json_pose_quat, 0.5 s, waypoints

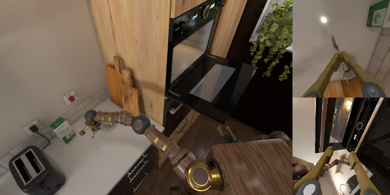R 412 -123 927, 37 48 79, 56 56 -60, 44. L 434 768 1020, 20 21 -96, 40 87 27, 2. Camera -158 437 1901, 69 -3 -72, -8 -100 -4
{"right": {"position": [0.412, -0.123, 0.927], "rotation": [0.880, -0.309, 0.085, -0.349], "gripper": 0.044}, "left": {"position": [0.434, 0.768, 1.020], "rotation": [0.076, 0.219, 0.965, 0.124], "gripper": 0.002}}

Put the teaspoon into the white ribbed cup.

{"right": {"position": [0.412, -0.123, 0.928]}, "left": {"position": [0.507, 0.748, 1.050], "rotation": [0.289, -0.008, 0.951, 0.107], "gripper": 0.000}}
